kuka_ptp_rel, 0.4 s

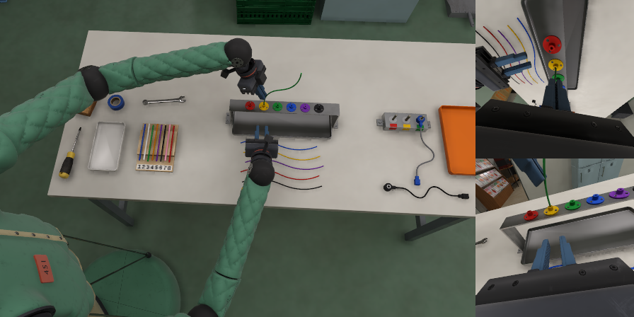R joints 26 12 -32 92 -133 42 -25, 878 67 889, 60 71 -38, 77 -64 0, 20. L joints 53 29 -46 84 64 -82 -23, 933 141 976, 22 -38 -90, 87 50 0, 2. Torso joints 777. Camera 464 -369 2114, 21 30 -93, 80 -60 -1

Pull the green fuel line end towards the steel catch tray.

L: PTP_REL {A1 -0.27, A2 -0.08, A3 -0.07, A4 -0.17, A5 -0.18, A6 0.32, A7 -0.15}
L: GRIP(0.0)
